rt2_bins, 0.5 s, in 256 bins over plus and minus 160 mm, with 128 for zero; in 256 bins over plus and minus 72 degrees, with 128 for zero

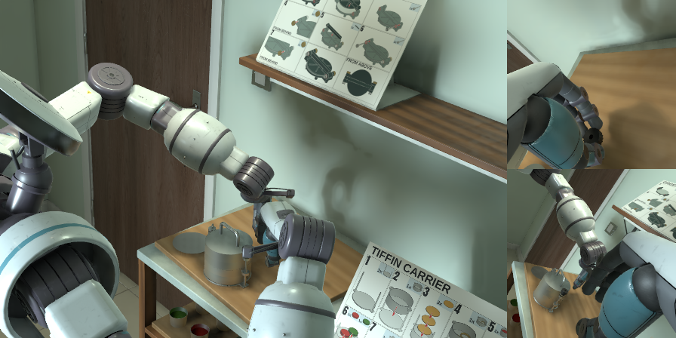R 494 -291 1224, 22 36 -91, 47 77 42, 33, tips 22 31 153, 34 84 154, 9 85 154. L 818 101 951, 0 0 -100, -70 -72 0, 18, tips 21 -39 153, 34 -77 154, 9 -77 154. Base. Camera -379 -1217 2075, 58 66 -47, 77 -63 7

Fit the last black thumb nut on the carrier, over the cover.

0 128 128 128 128 128 128 184 128 128 128 128 128 128 128 128 128 99 137 196 128 128 134 249 128 128 128 128 128 128 128 128 128 128 128 128
